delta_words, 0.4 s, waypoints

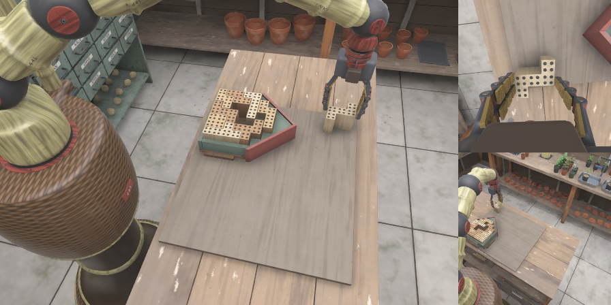R 286 701 704, 0 100 0, -95 0 31, 80. Base. Camera 1646, -5 78 62, 100 6 0

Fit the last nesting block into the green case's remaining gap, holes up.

R left 72 up 60 near 2 ccw 23 close 10 B500500500
